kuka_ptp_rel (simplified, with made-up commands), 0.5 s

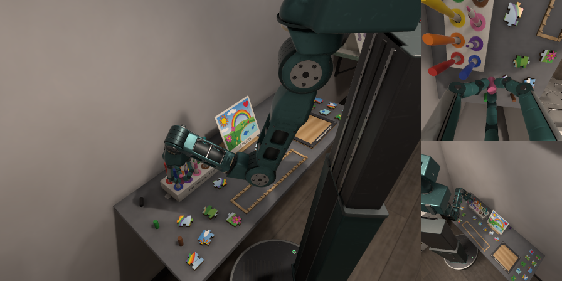R joints 4 7 113 -31 -94 -135, 432 -77 152, -2 1 -100, -53 85 2, 11, tips 0 -14 151, 12 7 152, -12 7 152. Torso joints 786. Base. Camera 204 564 873, 12 -76 -64, -99 -11 -7

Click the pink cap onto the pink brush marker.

PTP_REL {A1 17.80, A2 2.97, A3 4.41, A4 9.07, A5 -0.39, A6 -16.50}
GRIP(0.0)
